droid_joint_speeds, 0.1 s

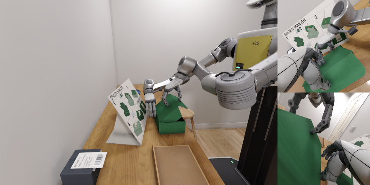R joints 46 25 -40 54 -76 64 107, 657 -14 64, -10 34 -93, 15 93 33, 49, tips 13 18 134, 25 84 135, 6 84 135, -11 84 131. L joints 63 33 -71 123 46 -100 97, 538 4 161, -22 -1 -98, -98 -3 22, 62, tips 12 -14 134, 25 -90 135, 6 -92 135, -11 -91 131. Torso joints 768. Base. Camera 739 763 468, 1 -95 -31, -100 0 -4

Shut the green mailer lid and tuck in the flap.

[0.00, 0.00, 0.00, 0.00, 0.00, 0.00, -0.01, 0.52, 0.000, 0.000, 0.000, 0.000, 0.000, 0.000, 0.000, 0.000, 0.000, 0.000, 0.000, 0.000, -0.11, -0.01, -0.37, 0.19, -0.84, -0.05, 0.23, 0.39, 0.000, 0.017, 0.000, 0.004, -0.015, 0.000, 0.000, 0.000, 0.000, 0.000, 0.000, 0.000, 0.000, 0.000, 0.000, 0.00]
